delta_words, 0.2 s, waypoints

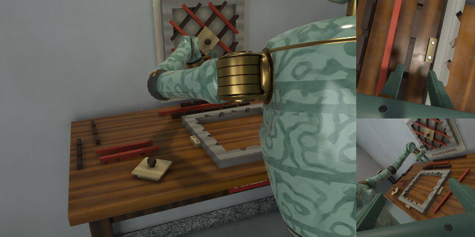R 717 155 927, -93 15 34, 37 39 84, 110. L 97 395 1190, 32 94 10, 29 0 -96, 40. Base. Camera 484, -2 38 92, 100 5 0

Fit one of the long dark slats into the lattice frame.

R right 0 L right 14 down 44 away 19 open 1 B500500500
